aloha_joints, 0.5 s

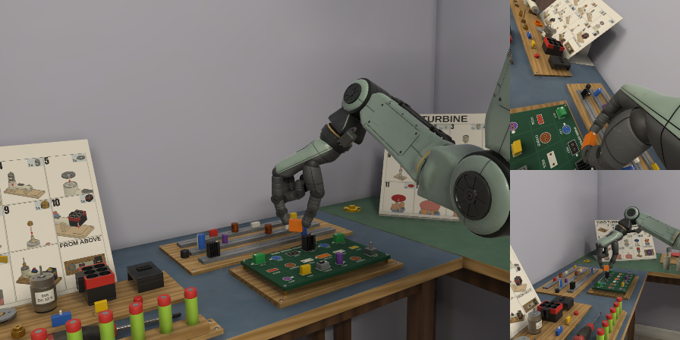R joints 40 13 100 30 -86 -46, 560 -250 850, 5 1 -100, 98 19 5, 12, tips 20 34 149, 21 74 150, 9 54 76, -13 51 68. Torso joints 645. Base. Camera 130 513 1104, 56 -81 -18, -83 -56 -4
[0.699, 0.233, 1.745, 0.526, -1.502, -0.796, 0.10, 0.020, 0.034, 0.149, 0.021, 0.074, 0.150, 0.009, 0.054, 0.076, -0.013, 0.051, 0.068, 0.645, 0.000, 0.000, 0.000]

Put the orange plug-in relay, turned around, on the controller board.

[0.778, 0.358, 1.540, 0.712, -1.788, -1.301, 0.00, 0.021, 0.046, 0.146, 0.023, 0.063, 0.147, 0.009, 0.054, 0.076, -0.013, 0.052, 0.068, 0.645, 0.000, 0.000, 0.000]
